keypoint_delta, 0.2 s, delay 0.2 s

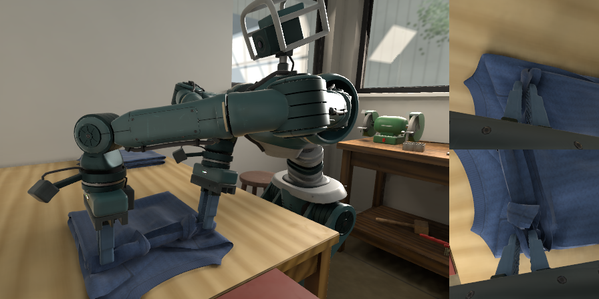R -39 260 526, -17 96 -20, -59 6 80, 15. L -201 261 403, -5 100 0, -58 -3 81, 8. Base. Camera 1101, 0 19 98, 100 -1 0

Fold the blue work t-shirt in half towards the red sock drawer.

R500501499514494481502501495 L494501508509504486530492458
